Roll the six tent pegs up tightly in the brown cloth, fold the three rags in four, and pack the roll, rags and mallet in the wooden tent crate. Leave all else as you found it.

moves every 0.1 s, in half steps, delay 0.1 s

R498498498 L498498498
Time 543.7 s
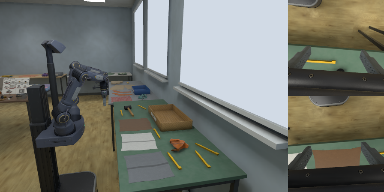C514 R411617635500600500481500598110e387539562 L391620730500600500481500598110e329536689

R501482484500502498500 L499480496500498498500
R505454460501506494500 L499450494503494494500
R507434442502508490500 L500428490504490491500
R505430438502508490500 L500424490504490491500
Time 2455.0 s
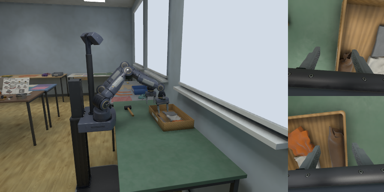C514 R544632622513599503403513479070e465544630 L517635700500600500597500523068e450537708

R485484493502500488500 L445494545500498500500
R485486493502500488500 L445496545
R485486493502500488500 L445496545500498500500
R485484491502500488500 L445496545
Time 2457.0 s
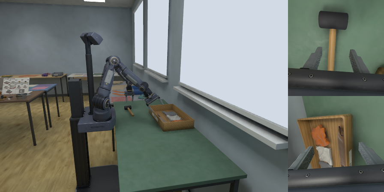C514 R531620615554584511418555483100e440521615 L458645742500600500595500530061e413524724

L481536503
L492512501
hold
hold
hold
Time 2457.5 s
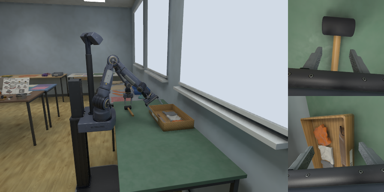C514 R530620615557581511420558483100e438519610 L454651743500600500595500530061e416526727

hold
R497500495
L499498496
hold
R498498498
hold
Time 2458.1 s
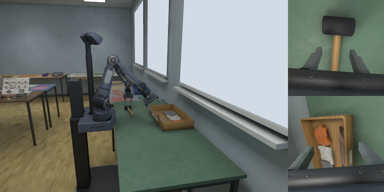C514 R529620615557581511420558483100e438519610 L454651743500600500595500530061e416526727

hold
L500512502500500500494
L499526506500498498489
L499532508
L497532506502500500487
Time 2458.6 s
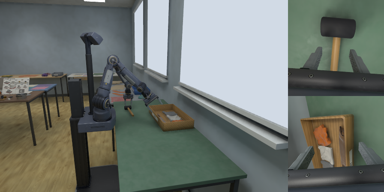C514 R530620615557581511420558483100e438519610 L455655744500600500595500531054e418527728

L498532502
L498530500
L498532500
L498532500500500500497
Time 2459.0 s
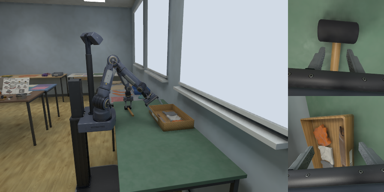C514 R530620615557581511420558483100e438519610 L454662745500600500595500530048e423531731

L498532498
L498530498
L498518498
hold
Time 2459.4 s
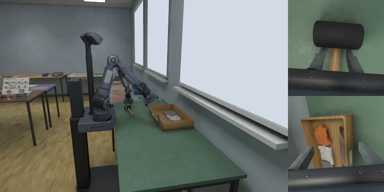C514 R530620615557581511420558483100e438519610 L454669745500600500595500530045e429536734

hold
L498498498500500498460
L498498498500500500460
L498498498500500500460
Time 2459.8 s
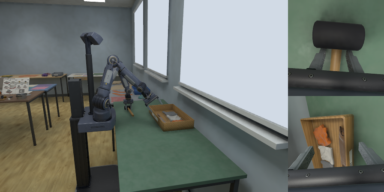C514 R529620615557581511420558483100e438519610 L454669745500600500595499530045e429537734

hold
L498498498500500500460
L498498498500500500472
hold
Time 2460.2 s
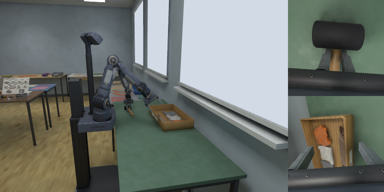C514 R529620615557581511420558483100e438519610 L454669745500600500595500530021e429537734

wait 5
L498490498
L500482498
L500478498
L500478498
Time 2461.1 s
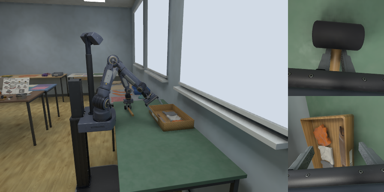C514 R530620615557581511420558483100e438519610 L454668745500600500595500530021e428536733

L501476496
L501476496
L500478498
L498480498
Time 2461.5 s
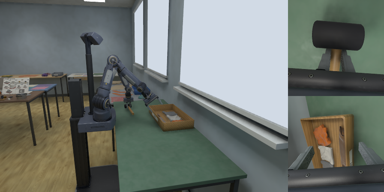C514 R529620615557581511420558483100e438519610 L455663744500600500595500530021e425533732

L500486498
hold
hold
hold
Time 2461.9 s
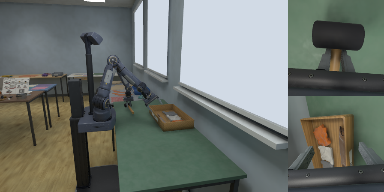C514 R529620615557581511420558483100e438519610 L455661744500600500595500530021e423532731

L512480492
L523464486498500500500
L532456481
L530460483500502500500
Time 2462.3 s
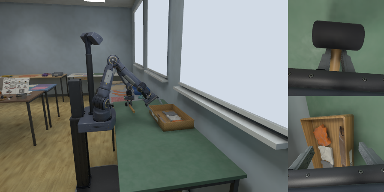C514 R529620615557581511420558483100e438519610 L458656743500600500595500530021e422530729

L530460483
L530460483
L530460483
L532462481
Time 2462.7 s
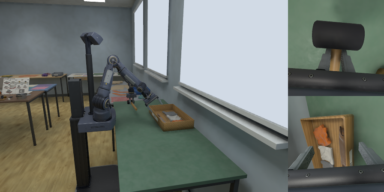C514 R529620615557581511420558483100e438519610 L465648739500600500596500529021e420527726

L534472480e513496484
L539484477500502500500e525502486
L543492475
L543492475
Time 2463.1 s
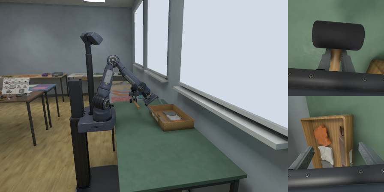C514 R530620615557581511420558483100e438519610 L473644735500600500596500529021e422526723

L543492475
L543492475498502500500
L544492473
L544492473
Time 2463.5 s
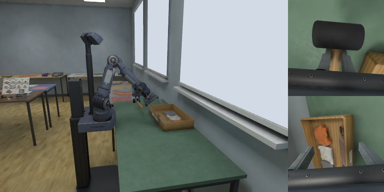C514 R529620615557581511420558483100e438519610 L483643730499600499596501528021e428528721

L544490473
L543492475500502498500
L543492475
L543492475
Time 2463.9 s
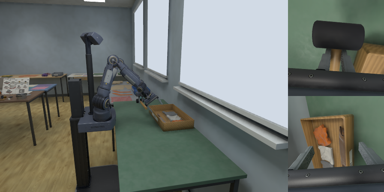C514 R530620615557581511420558483100e438519610 L492642725500600499596500527021e434530719

L545490476
L543492475
L543492475500502500500
L543492475
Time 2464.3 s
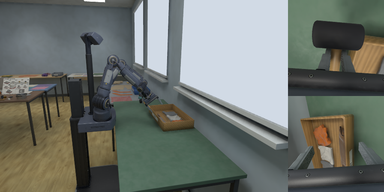C514 R530620615557581511420558483100e438519610 L502641720500600499596500527021e440533717

L545492478
L544494482
L545496486
L547498490500502498500
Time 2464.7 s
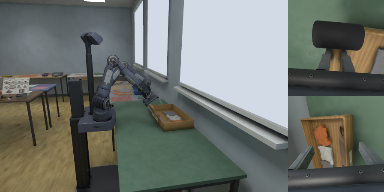C514 R530620615557581511420558483100e438519610 L512640716500600500596501526021e446536714

L548498491
L548498491
L549498489
L548498491500502500500
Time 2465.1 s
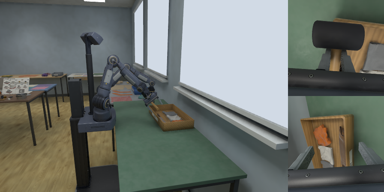C514 R530620615557581511420558483100e438519610 L523640714500600500597500526021e453542712

L548498491
L547498490
L547498488
L547500490
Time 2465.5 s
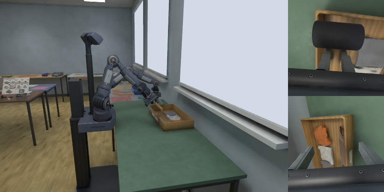C514 R530620615557581511420558483100e438519610 L534640712500600500597500525021e460550710

L538516491
L530528493
L513522496
hold
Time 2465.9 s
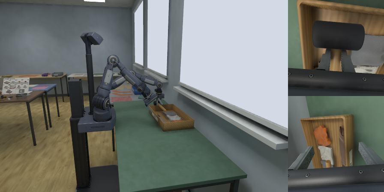C514 R530620615557581511420558483100e438519610 L541645711499600500597501525021e467559707

hold
hold
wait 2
L498500500
L498504500
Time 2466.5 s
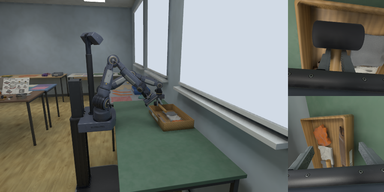C514 R530620615557581511420558483100e438519610 L541645710500600500597500525021e467560707

L498506498
L498508498
L498508500
L498508500
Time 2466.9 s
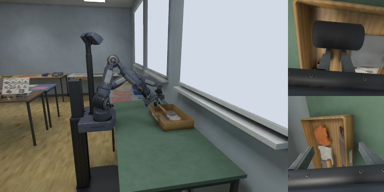C514 R530620615557581511420558483100e438519610 L542647710500600500597500525021e468561707

L498508500
L498508500
L498508500
L498508498
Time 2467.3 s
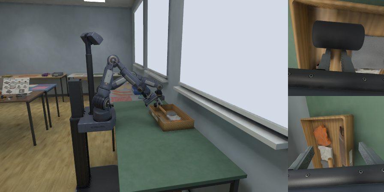C514 R530620615557581511420558483100e438519610 L542650710500600500597500525021e468562707

L498510498
L498508500
L498508500
L498508500
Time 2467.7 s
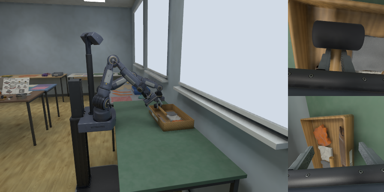C514 R530620615557581511420558483100e438519610 L542652710500600500597500525021e469563707

L496508497
L498508498
L498508498
L498508500
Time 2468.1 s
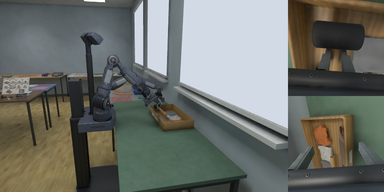C514 R530620615557581511420558483100e438519610 L542655710500600500597500525021e470564707

L498508500
L498508500
L498508498
L498508498
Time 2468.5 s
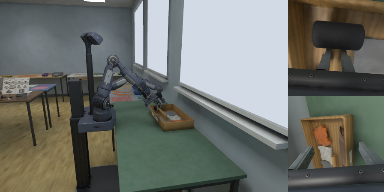C514 R530620615557581511420558483100e438519610 L542657710500600500597500525021e470566707

L498508498
L498508500
L496508499
L496508499
